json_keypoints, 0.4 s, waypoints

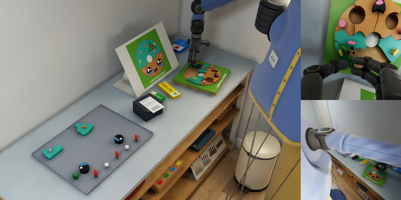R 163 -823 61, -1 1 -100, 53 85 1, 7, tips 0 -17 160, 15 14 160, -15 11 160. Camera 851 949 1276, -18 -76 -63, -98 22 1
{"arm": {"points": [163.8, -824.8, 180.6, 156.0, -835.0, 60.5, 170.3, -811.9, 60.7], "thumb": [0.0, -17.0, 160.0], "index": [15.2, 14.0, 159.9], "middle": [-15.2, 11.4, 160.2]}}

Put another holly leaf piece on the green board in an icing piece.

{"arm": {"points": [164.1, -823.8, 177.5, 158.1, -831.0, 57.4, 168.6, -814.0, 57.5], "thumb": [0.0, -12.9, 158.0], "index": [15.2, 8.5, 157.1], "middle": [-15.2, 10.9, 160.3]}}
